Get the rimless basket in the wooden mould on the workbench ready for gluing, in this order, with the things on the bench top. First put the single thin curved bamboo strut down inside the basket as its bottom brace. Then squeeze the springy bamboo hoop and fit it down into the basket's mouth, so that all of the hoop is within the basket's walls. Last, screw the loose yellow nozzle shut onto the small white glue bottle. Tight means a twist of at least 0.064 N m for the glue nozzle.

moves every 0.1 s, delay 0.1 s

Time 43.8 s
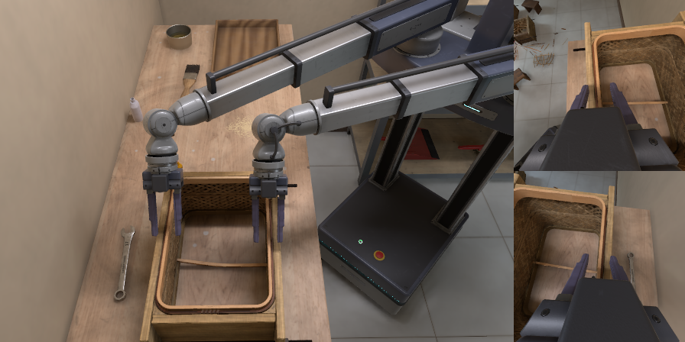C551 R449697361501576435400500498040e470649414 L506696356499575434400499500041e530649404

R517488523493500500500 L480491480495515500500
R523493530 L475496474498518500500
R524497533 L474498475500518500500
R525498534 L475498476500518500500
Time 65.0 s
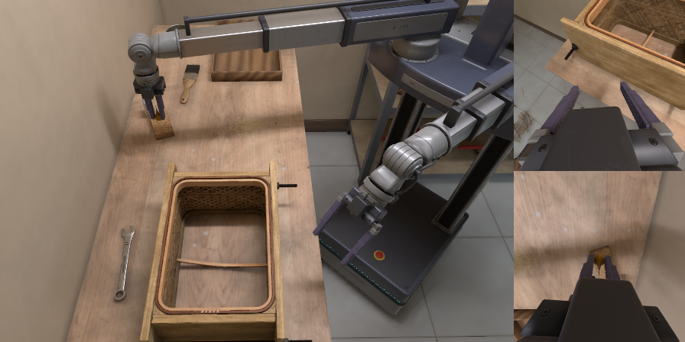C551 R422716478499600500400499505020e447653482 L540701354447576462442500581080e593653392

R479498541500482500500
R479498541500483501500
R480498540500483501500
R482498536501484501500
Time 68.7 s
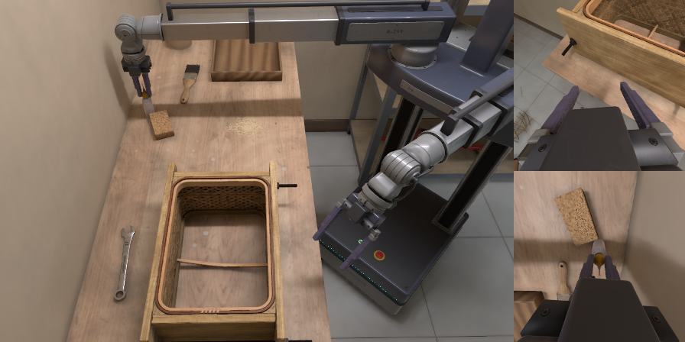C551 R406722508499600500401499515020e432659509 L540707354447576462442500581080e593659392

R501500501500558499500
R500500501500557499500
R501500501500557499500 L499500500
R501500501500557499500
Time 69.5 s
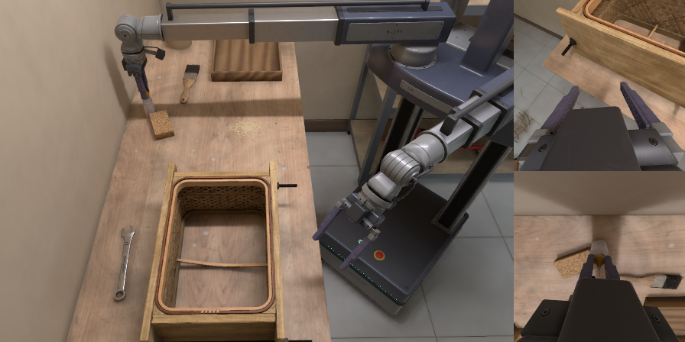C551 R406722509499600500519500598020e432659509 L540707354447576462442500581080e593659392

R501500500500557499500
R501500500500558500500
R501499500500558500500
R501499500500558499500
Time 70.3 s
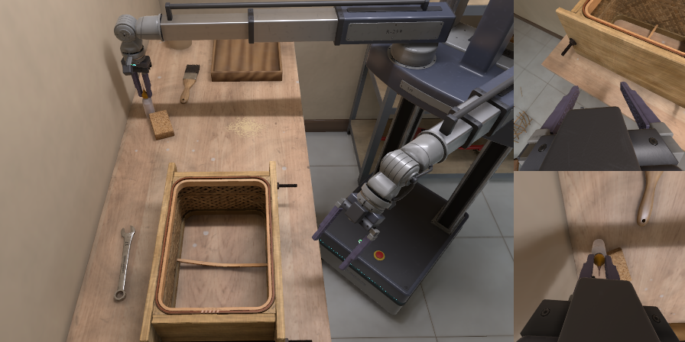C551 R407722509500600500597500478020e431659509 L540707354447576462442500581080e593659392

R500499500500515499500
hold
hold
hold
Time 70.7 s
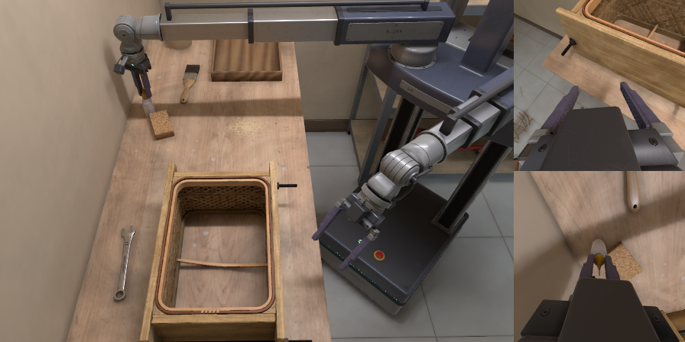C551 R406722509501600500590499457020e431659509 L540707354447576462442500581080e593659392

R501499499500500500510
hold
hold
hold
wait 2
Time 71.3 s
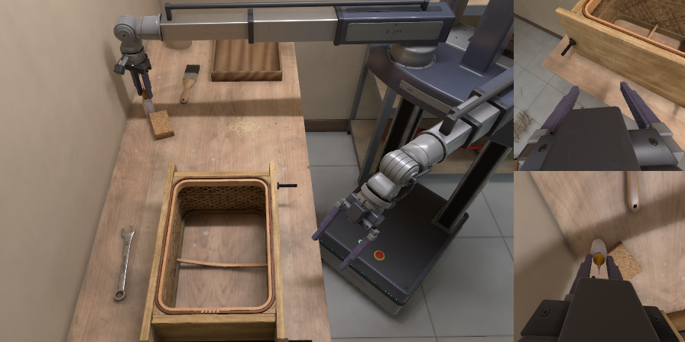C551 R406722508501600499590499457030e431659509 L540707354447576462442500581080e593659392

hold
R501498500
R501498500500488500500
R501498500500466500500
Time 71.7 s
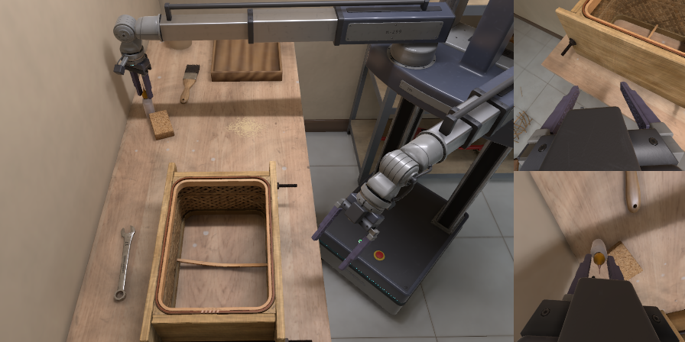C551 R406722508501600500591499458030e431659509 L540707354447576462442500581080e593659392

R501498500500449500500
R501498500500443500500
R501498500500443501500
R501498500500442501500
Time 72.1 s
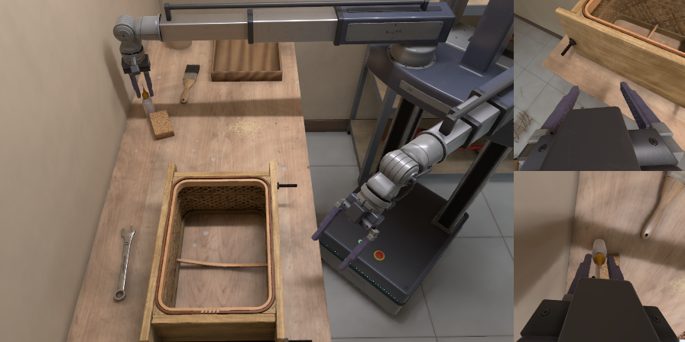C551 R406722509501600500596499527030e431659509 L540707354447576462442500581080e593659392

R501498499500443500500
R501498499500443500500
R501498500500442500500
R501498500500441500500
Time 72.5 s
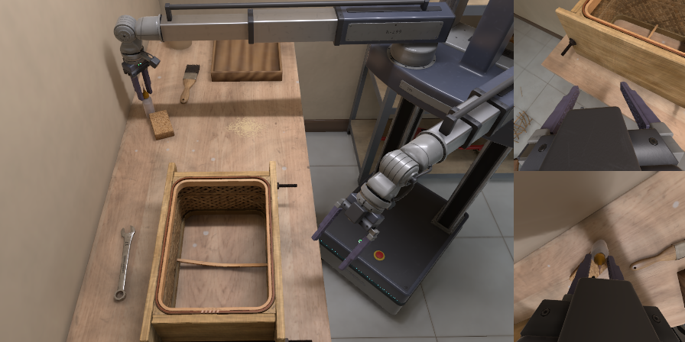C551 R406722508500600500547500588030e431659509 L540707354447576462442500581080e593659392

R501498500500443500500
R501498500500443500500
R501498500500442500500
R501498500500441500500
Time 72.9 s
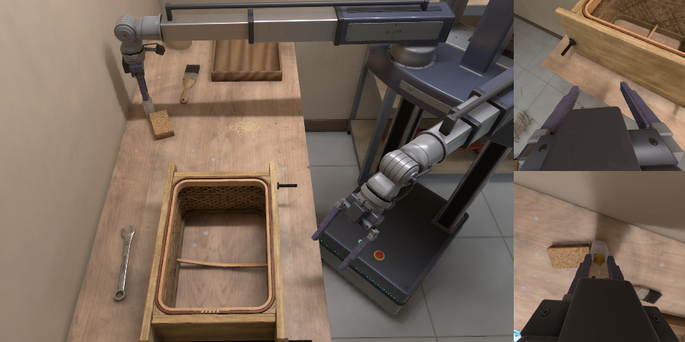C551 R406722509500600500468500595030e432659509 L540707354447576462442500581080e593659392

R501498499500442500500
R501498499500443501500
R501498499500442501500
R501498500500442500500
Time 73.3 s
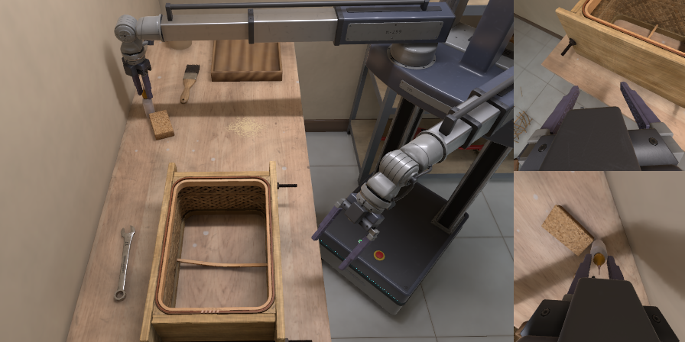C551 R406722508499600500409499541030e432659509 L540707354447576462442500581080e593659392

R501498500500442500500
R501498500500443500500
R501498500500455500500
R501498500500476500500
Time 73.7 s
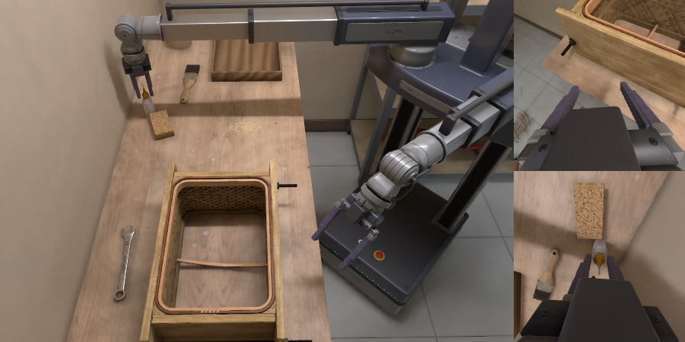C551 R406722508500600499407500463030e432659509 L540707354447576462442500581080e593659392

hold
R501498499500499501500
hold
hold
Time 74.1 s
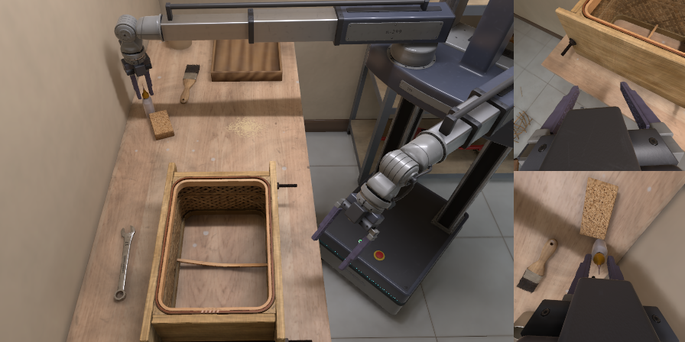C551 R406722508499600499412499452030e432659510 L540707354447576462442500581080e593659392

R501498500
R501494500e499496500 L501495500e500496500
R501490500e499492500 L501491500e500492500
R501489500e499491500 L501490500e500491500
R501493500e499495500 L501494500e500495500
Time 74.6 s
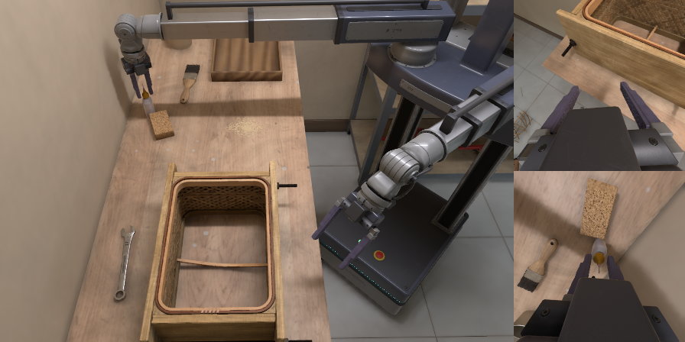C551 R406721508499600499412499452030e432658509 L540706354447576462442500581080e593658392

hold
hold
R501498500500500500494
hold
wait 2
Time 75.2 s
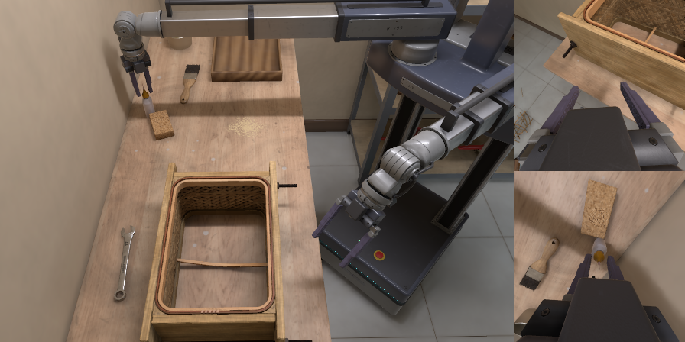C551 R406719509499600499412499452030e432657510 L540704354447576462442500581080e593657392

R501498499500500500494
hold
R501498499500500500494
hold
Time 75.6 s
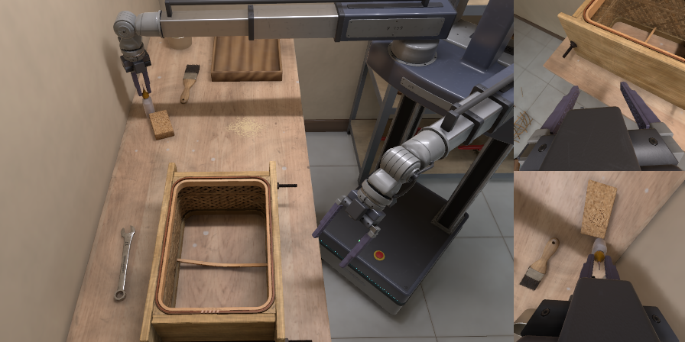C551 R406719508499600499412499452020e432657510 L540704354447576462442500581080e593657392

R501499500500500500494
hold
R501499500500500500495
R500499500500500500504
hold
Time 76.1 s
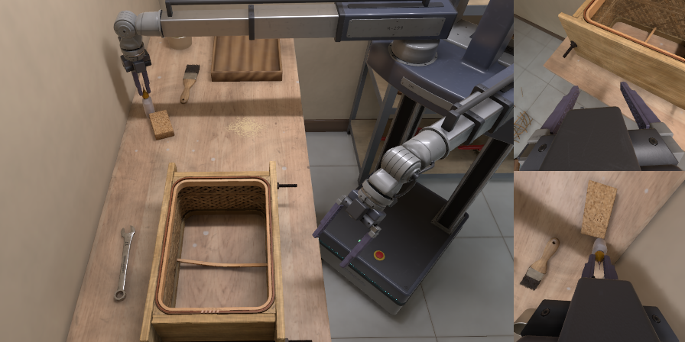C551 R406719508499600499412499452015e432656510 L540704354447576462442500581080e593656392

hold
R501500500500523500500
R501500500500545500500
R500500500500556499500
R500499500500558499500
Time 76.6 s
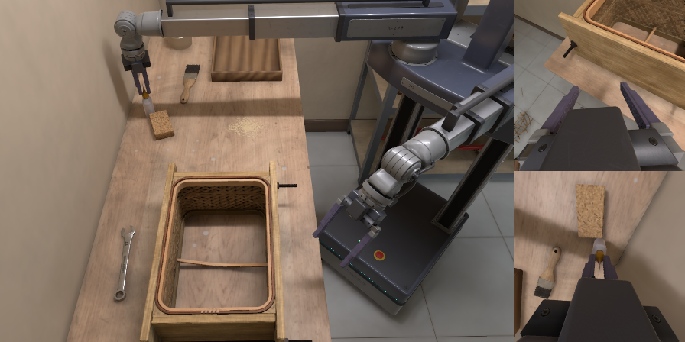C551 R406719508499600499402499479015e432657509 L540704354447576462442500581080e593657392

R501499500500558499500
R501499500500559500500
R501499500500559500500
R501499500500559500500
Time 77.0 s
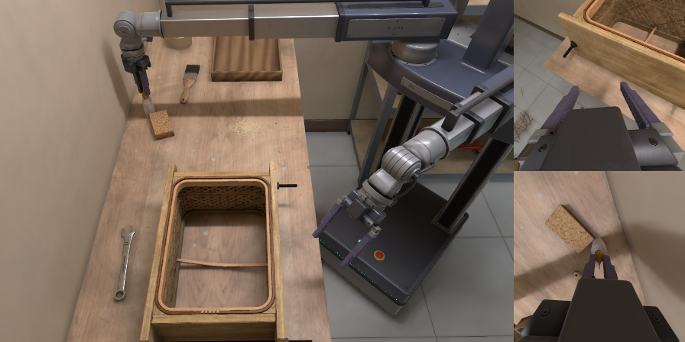C551 R406719508499600500418499557015e432657509 L540704354447576462442500581080e593657392

R500499500500558499500
R500499500500558499504
R501499500500558500500
R501499500500558500500
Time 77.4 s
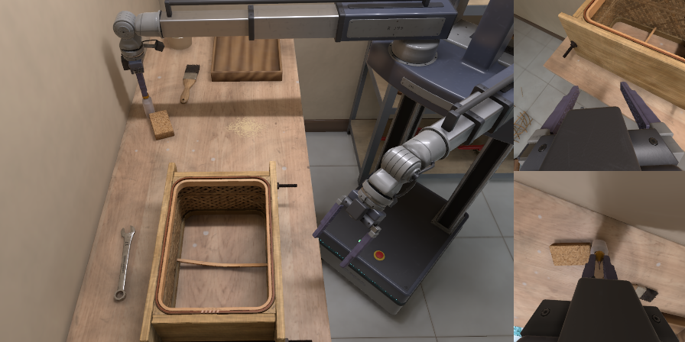C551 R406719508500600500485500599014e431657509 L540704354447576462442500581080e593657392

R501499500500559500500
R500499500500558499500
R500499500500558500500
R501499500500559500500
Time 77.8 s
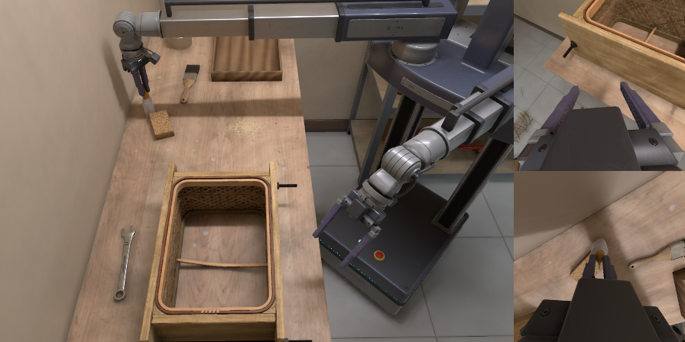C551 R406719508500600500562499579014e431657509 L540704354447576462442500581080e593657392

R501499500500559500504
R501499500500558500500
R500499500500559500500
R500499500500554500500
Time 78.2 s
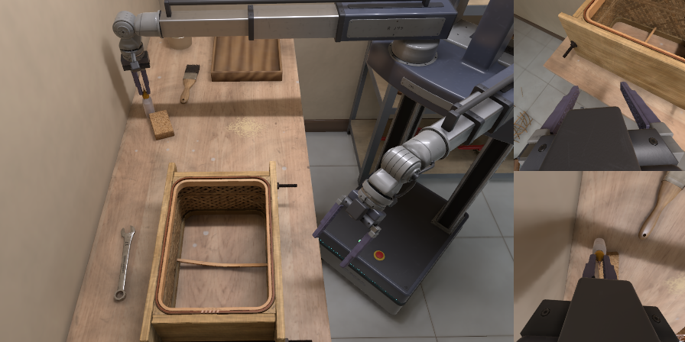C551 R406719508500600500600500508013e431657509 L540704354447576462442500581080e593657392

R500499500500535500500
R501499500500515500500
hold
hold
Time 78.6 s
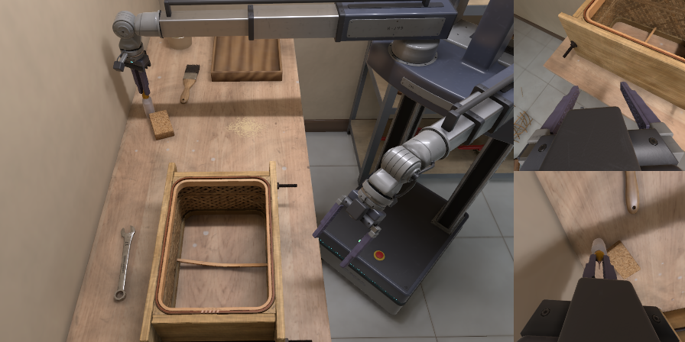C551 R406719508500600500591500458013e431657509 L540704354447576462442500581080e593657392

hold
hold
hold
R501499500500500499511
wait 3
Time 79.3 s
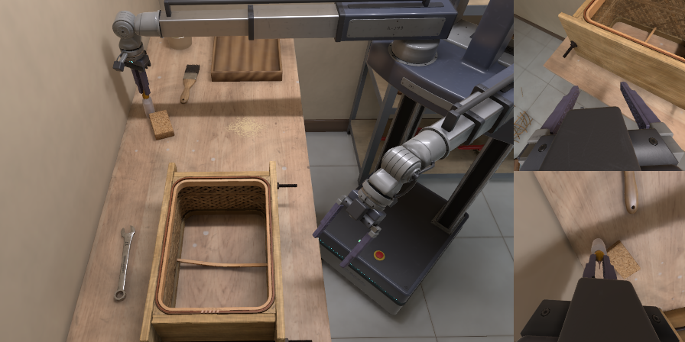C551 R407719508501600500591499458013e431657509 L540704354447576462442500581080e593657392

hold
hold
hold
hold
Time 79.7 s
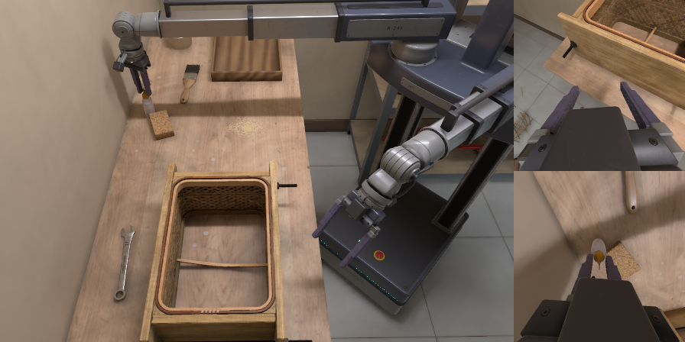C551 R407719509501600500591499458024e431657509 L540704354447576462442500581080e593657392

R500498499500490501500
R500498500500472501500
R501498500500457500500
R501498500500451500500
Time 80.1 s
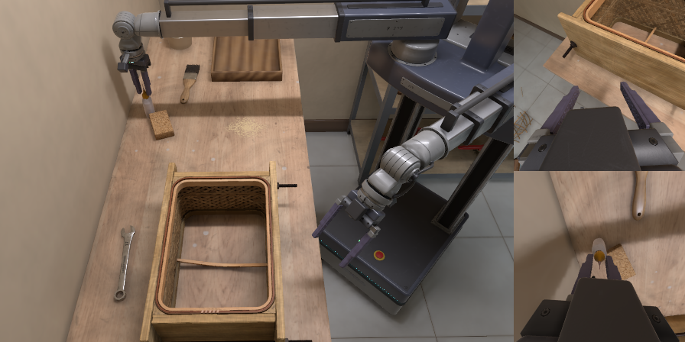C551 R406719509500600500598500482024e431657509 L540704354447576462442500581080e593657392

R501498499500450500500
R501498499500451500500
R501498500500452500500
R501498500500451500500
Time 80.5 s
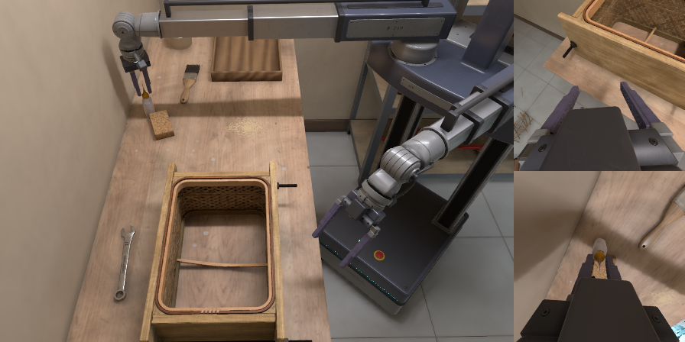C551 R406719508500600500587499550024e431657509 L540704354447576462442500581080e593657392

R501498500500451500500
R501498500500451500500
R501498500500451500500
R501498500500450500500
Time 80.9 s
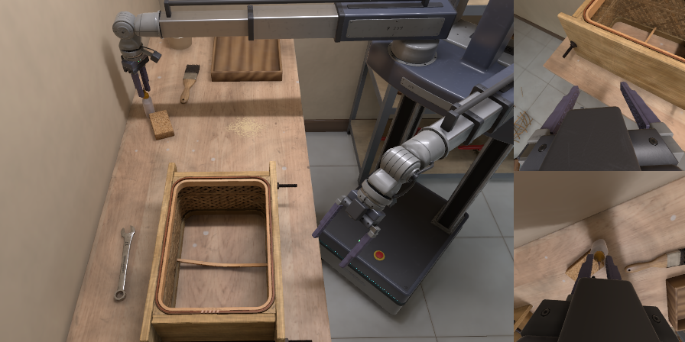C551 R406719509500600500535500594024e431657509 L540704354447576462442500581080e593657392

R501498500500461500500
R501498499500480500500
hold
hold
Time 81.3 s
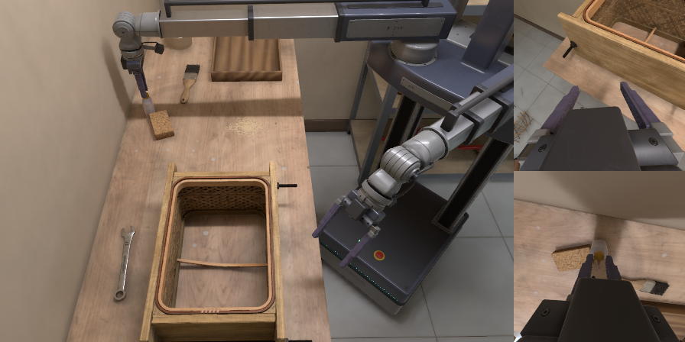C551 R406719509500600500491500600024e431657509 L540704354447576462442500581080e593657392

R501498500
R501498500500500500494
hold
hold
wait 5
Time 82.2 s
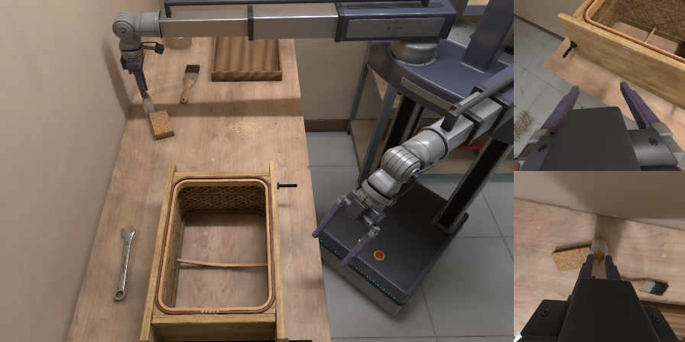C551 R406719509500600500491500600018e431657509 L540704354447576462442500581080e593657392

R501498500500500501494
hold
R501498500500500500495
R501499500
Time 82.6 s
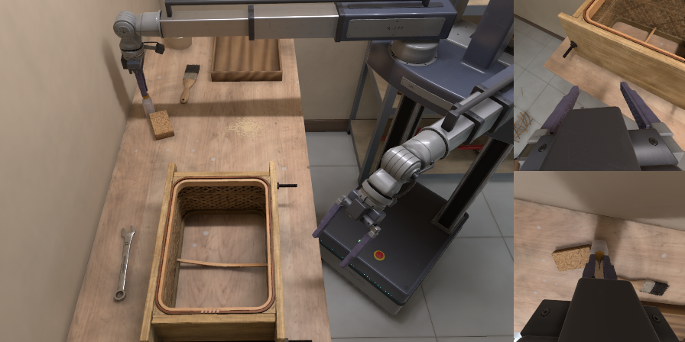C551 R406719509499600500491500600013e432656509 L540704354447576462442500581080e593657392

R501499500500500500496
R501499500500500500504
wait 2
R501500500
L500501500
R501501500
hold
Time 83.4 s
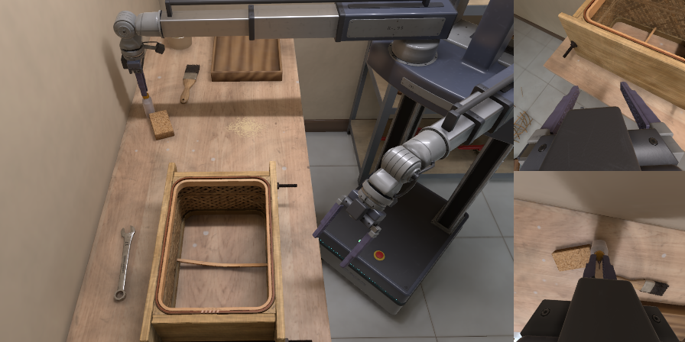C551 R406719509499600500491500600012e432657509 L540704354447576462442500581080e593657392

hold
hold
R500501500500519499500
R500501500500539499500
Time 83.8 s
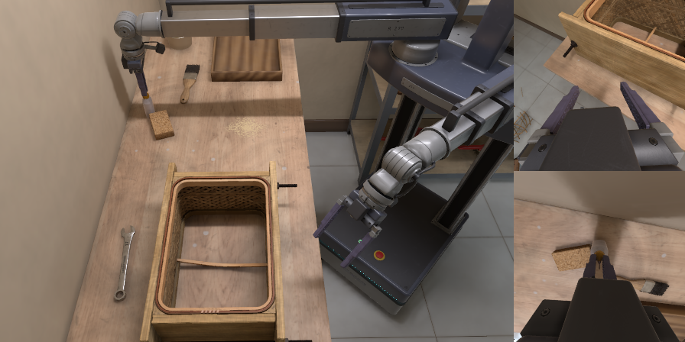C551 R406719509499600500491500600012e432657509 L540704354447576462442500581080e593657392

R500501500500548499500
R501501500500549499500
R501501500500550499500
R501501500500550499500
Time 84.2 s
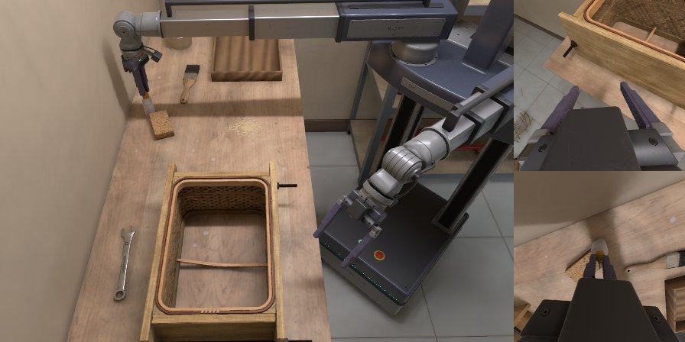C551 R406719509500600500549500587012e431657509 L540704354447576462442500581080e593657392

R501501500500550499500
R501500500500550499500
R500500500500550499500
R500501500500551500500
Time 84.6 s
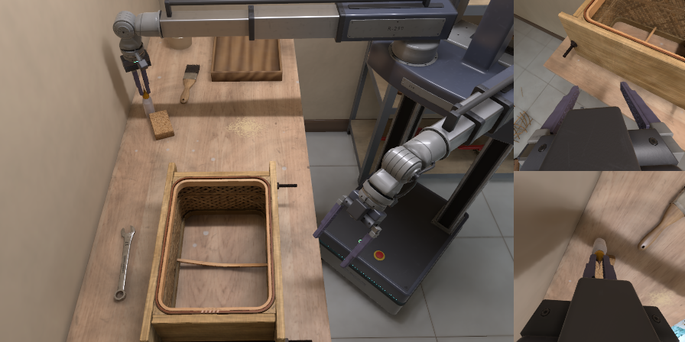C551 R407719509500600500590500544012e431657509 L540704354447576462442500581080e593657392

R500501499500551500500
R500501500500548500500
R500501500500531499500
hold
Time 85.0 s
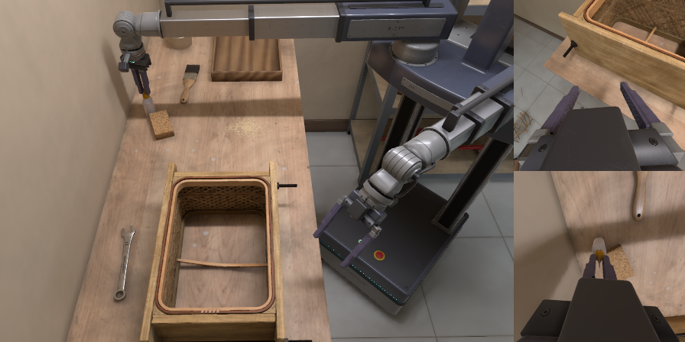C551 R407719508500600500595500468012e431657509 L540704354447576462442500581080e593657392

R500501500500503500504
hold
hold
hold
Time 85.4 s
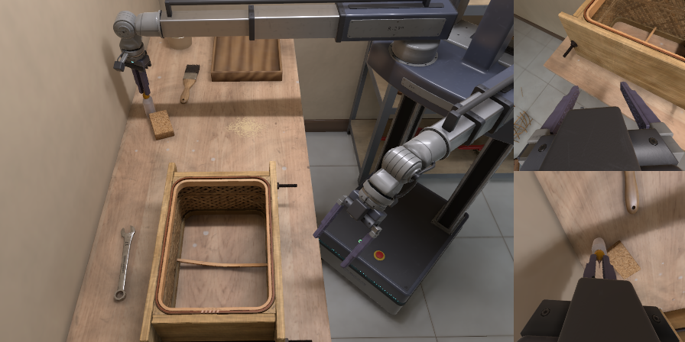C551 R407719509500600500591500458012e431657509 L540704354447576462442500581080e593657392

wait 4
R500501500500502499500
R500501500500504499500
R500501499499506499500
R500501499499507500500
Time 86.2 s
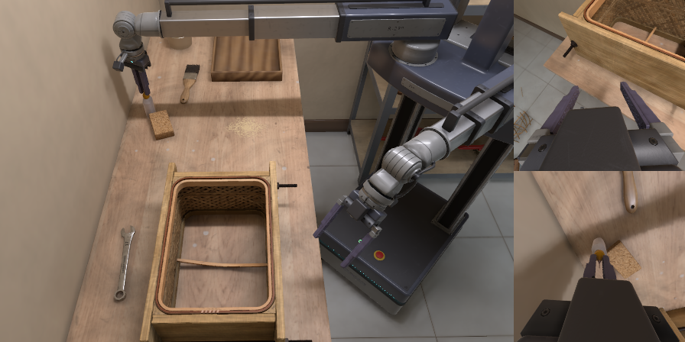C551 R407719509500600500589500455011e431657509 L540704354447576462442500581080e593657392

R500501500500508500500
R500501500500508499500
hold
hold
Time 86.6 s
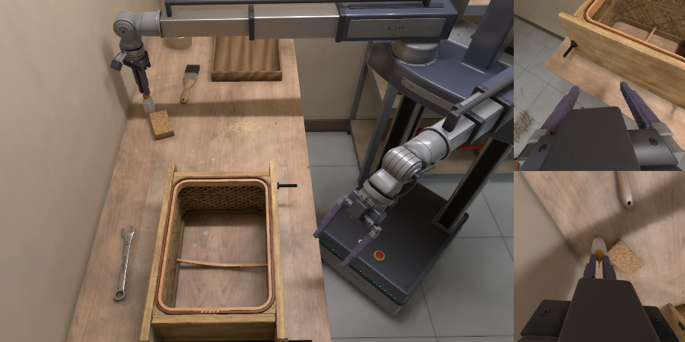C551 R407719509500600500585500447011e431657509 L540704354447576462442500581080e593657392

R500501499500501500500
hold
hold
R500501499500501499540
R500501499500500499540
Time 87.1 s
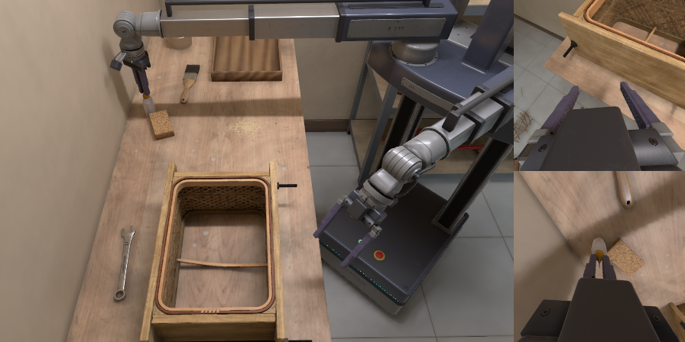C551 R407719509500600500584500446011e431657509 L540704354447576462442500581080e593657392

R500501499500500499540
R500501499499500500540
R500499500499501500540
R502497500500500500534
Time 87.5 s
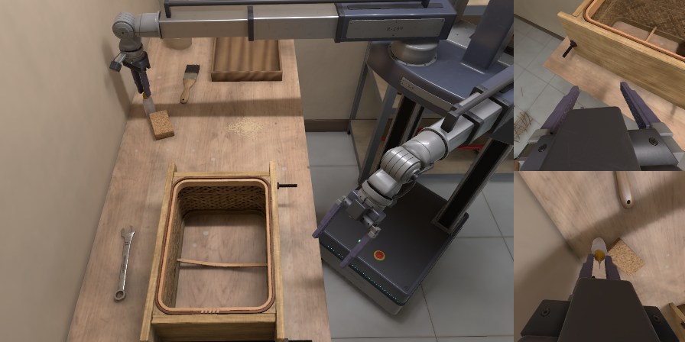C551 R406720508501600500584499446026e431657509 L540705354447576462442500581080e593657392

hold
hold
L501499499
R501498500
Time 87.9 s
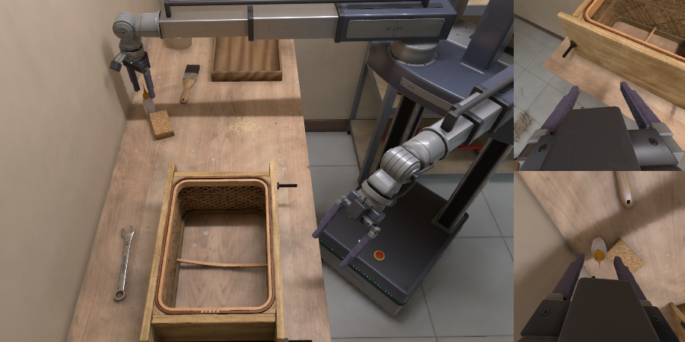C551 R406720508501600500584499446060e431657509 L540705354447576462442500581080e593657392

hold
hold
R501496500 L501497500
R501490500e500492500 L501491500e500492500
R501481500e500484500 L501482500e500484500
